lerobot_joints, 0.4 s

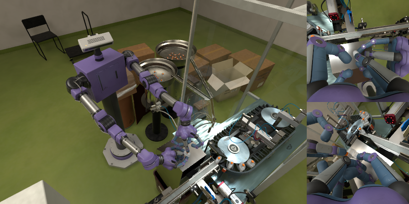R joints 60 0 34 84 -76 127, 898 -38 37, 45 81 -38, -19 -33 -93, 0, tips 0 21 148, 8 0 177, 0 -23 104, -42 0 179. L joints 81 -15 19 33 -86 151, 895 -18 91, 42 -29 -86, 28 -86 42, 12, tips 0 -2 178, 34 0 132, 0 -34 132, -34 0 132. Camera 1121 -563 1089, -49 51 -71, 73 68 -2
{"right_j1.pos": 59.7, "right_j2.pos": -0.4, "right_j3.pos": 34.2, "right_j4.pos": 84.2, "right_j5.pos": -76.0, "right_j6.pos": 127.5, "right_grip.pos": 0, "right_thumb_x.pos": 0.0, "right_thumb_y.pos": 21.4, "right_thumb_z.pos": 148.1, "right_index_x.pos": 7.9, "right_index_y.pos": 0.3, "right_index_z.pos": 177.3, "right_middle_x.pos": 0.0, "right_middle_y.pos": -23.4, "right_middle_z.pos": 103.6, "right_ring_x.pos": -42.2, "right_ring_y.pos": 0.1, "right_ring_z.pos": 179.1, "left_j1.pos": 81.0, "left_j2.pos": -15.2, "left_j3.pos": 19.4, "left_j4.pos": 32.8, "left_j5.pos": -85.6, "left_j6.pos": 150.7, "left_grip.pos": 6, "left_thumb_x.pos": 0.0, "left_thumb_y.pos": -2.4, "left_thumb_z.pos": 177.9, "left_index_x.pos": 34.4, "left_index_y.pos": -0.3, "left_index_z.pos": 131.9, "left_middle_x.pos": 0.1, "left_middle_y.pos": -34.4, "left_middle_z.pos": 132.2, "left_ring_x.pos": -34.3, "left_ring_y.pos": 0.0, "left_ring_z.pos": 131.8}

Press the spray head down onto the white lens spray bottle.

{"right_j1.pos": 60.3, "right_j2.pos": -0.4, "right_j3.pos": 32.8, "right_j4.pos": 84.4, "right_j5.pos": -75.6, "right_j6.pos": 126.7, "right_grip.pos": 0, "right_thumb_x.pos": 0.0, "right_thumb_y.pos": 25.7, "right_thumb_z.pos": 142.3, "right_index_x.pos": 5.9, "right_index_y.pos": -0.7, "right_index_z.pos": 177.3, "right_middle_x.pos": 0.0, "right_middle_y.pos": -23.9, "right_middle_z.pos": 106.3, "right_ring_x.pos": -41.3, "right_ring_y.pos": 0.0, "right_ring_z.pos": 178.5, "left_j1.pos": 81.9, "left_j2.pos": -15.2, "left_j3.pos": 14.6, "left_j4.pos": 31.6, "left_j5.pos": -82.3, "left_j6.pos": 149.0, "left_grip.pos": 8, "left_thumb_x.pos": 0.0, "left_thumb_y.pos": 1.4, "left_thumb_z.pos": 179.3, "left_index_x.pos": 34.5, "left_index_y.pos": -0.3, "left_index_z.pos": 131.8, "left_middle_x.pos": 0.2, "left_middle_y.pos": -34.4, "left_middle_z.pos": 132.7, "left_ring_x.pos": -34.0, "left_ring_y.pos": 0.2, "left_ring_z.pos": 132.3}
